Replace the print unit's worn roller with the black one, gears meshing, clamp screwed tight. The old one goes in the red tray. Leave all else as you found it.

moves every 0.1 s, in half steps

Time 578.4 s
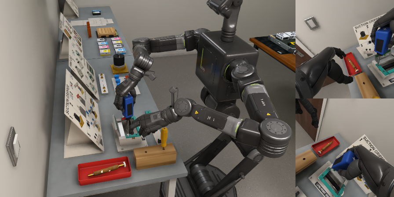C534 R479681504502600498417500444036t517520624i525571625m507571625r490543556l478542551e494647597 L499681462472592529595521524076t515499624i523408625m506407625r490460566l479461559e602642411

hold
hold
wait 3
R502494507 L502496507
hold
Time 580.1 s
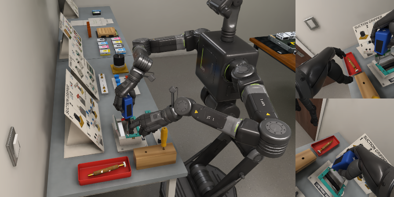C534 R478683505502600498417500444036t517520624i525571625m507571625r490543556l478542551e494648598 L499681462472592528595521524076t515499624i523408625m506407625r490460566l479461559e602642411

hold
R503496503
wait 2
R501498502
R501504502
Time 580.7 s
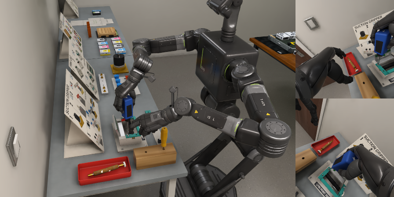C534 R478684504502600498417500444036t517520624i525571625m507571625r490543556l478542551e494648598 L499681462472592528595521524076t515499624i523408625m506407625r490460566l479461559e602642411

R501508502
R501512502
hold
hold
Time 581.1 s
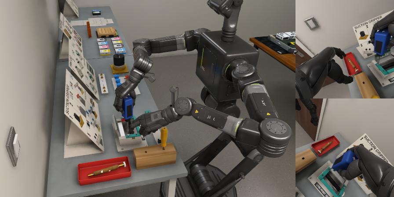C534 R478684504501600497417500444036t517520624i525571625m507571625r490543556l478542551e494649598 L499681462472592528595521524076t515499624i523408625m506407625r490460566l479461559e602642411

L499498502
hold
hold
R501512504
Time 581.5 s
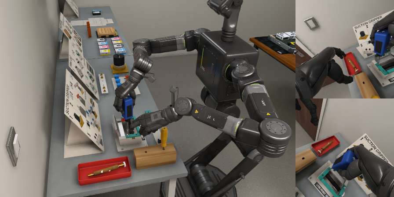C534 R478684504502600497417500444036t517520624i525571625m507571625r490543556l478542551e494649598 L499681462472592528595521524076t515499624i523408625m506407625r490460566l479461559e602642411

hold
hold
hold
hold
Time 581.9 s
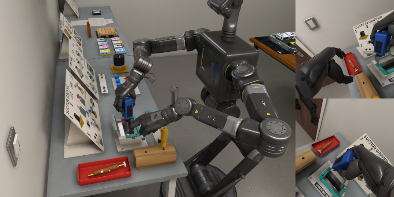C534 R478684504502600497417500444036t517520624i525571625m507571625r490543556l478542551e494649598 L499681462472592528595521524076t515499624i523408625m506407625r490460566l479461559e602642411

hold
hold
hold
R501512502
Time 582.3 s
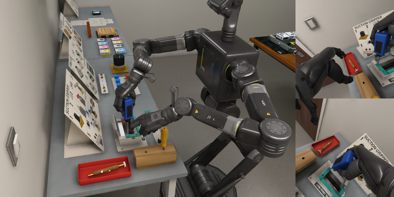C534 R478684504502600497417500444036t517520624i525571625m507571625r490543556l478542551e494649598 L499681462472592528595521524076t515499624i523408625m506407625r490460566l479461559e602642411

hold
hold
hold
hold
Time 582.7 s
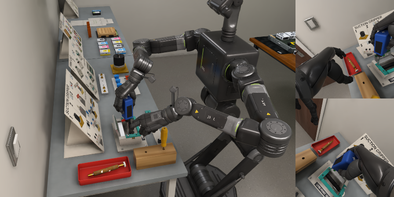C534 R478685504501600497417500444036t517520624i525571625m507571625r490543556l478542551e494649598 L499680462472592528595521524076t515499624i523408625m506407625r490460566l479461559e602642411

hold
hold
hold
hold
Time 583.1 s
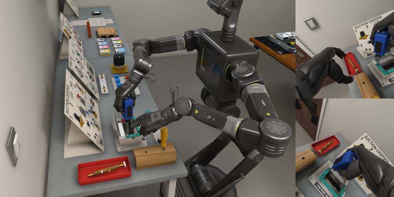C534 R478685504502600497417500444036t517520624i525571625m507571625r490543556l478542551e494649598 L499681462472592528595521524076t515499624i523408625m506407625r490460566l479461559e602642411

hold
R501512504
hold
hold
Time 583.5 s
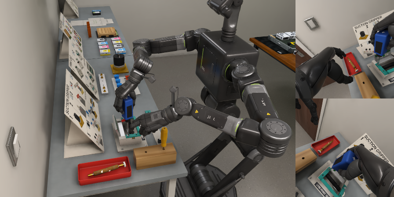C534 R478685504501600497417500444036t517520624i525571625m507571625r490543556l478542551e494649598 L499680462472592528595521524076t515499624i523408625m506407625r490460566l479461559e602642411

hold
hold
hold
hold
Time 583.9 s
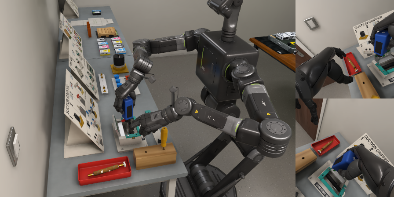C534 R478685504501600497417500444036t517520624i525571625m507571625r490543556l478542551e494649598 L499681462472592528595521524076t515499624i523408625m506407625r490460566l479461559e602642411

hold
hold
R501510502
hold
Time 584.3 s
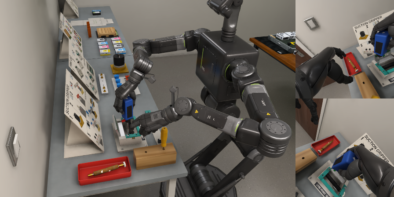C534 R479685504501600497417500444036t515520624i525570625m507571625r490543556l478542551e494649598 L499681462472592528595521524076t515499624i523408625m506407625r490460566l479461559e602642411

hold
hold
Rt512539486m497479492
hold
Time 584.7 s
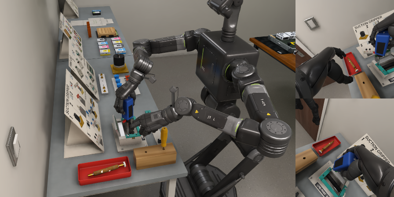C534 R479685504502600497418499443035t508521623i526568625m508573625r490544556l478542551e494649598 L499680462472592528595521524076t515499624i523408625m506407625r490460566l479461559e602642411

Rt516539486i496483495m497478492
R496510507
R496512507t517539485
hold
Rt518540485m497477492
hold
Rt520540485
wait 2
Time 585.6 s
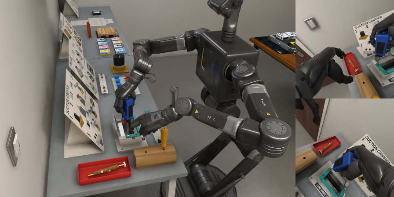C534 R479685504502600496418499442035t509521624i526569625m508573625r490544556l478542551e494650599 L499680462472592528595521524076t515499624i523408625m506407625r490460566l479461559e602642411

R498512506502496501500t521541484i496482494m497477491
R498510506502488499500
R497506505502478499500
R497504503502470499500
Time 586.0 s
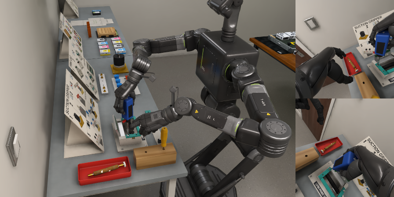C534 R479685504502600497425500434036t513520624i525569625m506572625r490544556l478542551e494650601 L499681462472592528595521524076t515499624i523408625m506407625r490460566l479461559e602642411

R499502502502466501500i496481494m499479492
R499500502500468500500t516541484m499481493
R500498500500474500500
R502496501501482498500t510541484m500484494
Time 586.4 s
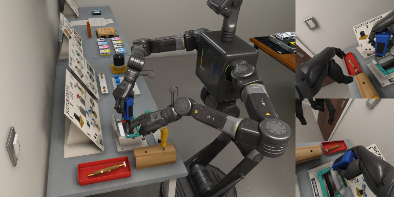C534 R478685504502600499443500418035t521519624i523570625m504569625r490544556l478542551e494650603 L499681462472592528595521524076t515499624i523408625m506407625r490460566l479461559e602642411

R502490501
R503482503
R501462511498504501500t505540484
R497442526498510501500
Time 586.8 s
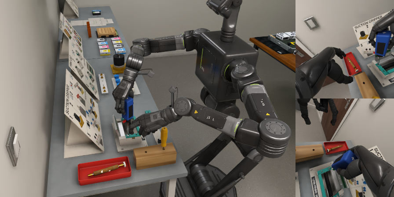C534 R478685504503600500446502416035t523521624i523572626m505570625r490544556l478542551e494649604 L499681462473592528595521524076t515499624i523408625m506407625r490460566l479461559e602642411

R487436559499522502500t497539485m501482492
R482448594499532502500e503470569
R479490614502536501500e511488585
R474496615502538501500e516492589
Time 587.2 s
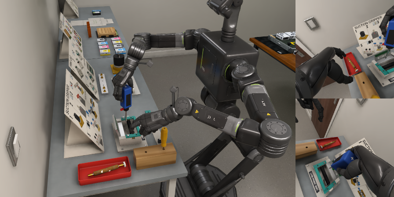C534 R475676520501600498432500427035t524521624i522572626m506570625r490544556l478542551e495645616 L500680462472592528595521524076t515499624i523408625m506407625r490460566l479461559e602642411

R476498607502536501500
R480504594502530501500
R488518563502520501500
R495528534501510498500
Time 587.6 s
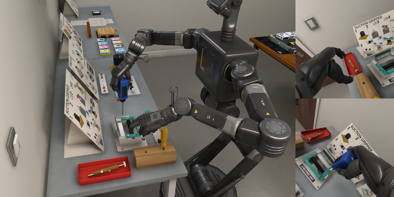C534 R470678538500600499418500443035t522521624i523572626m506570625r490544556l478542551e499645630 L499681462472592528595521524076t515499624i523408625m506407625r490460566l479461559e602642411

R501522511501504498500t499538486
R501508504
hold
hold
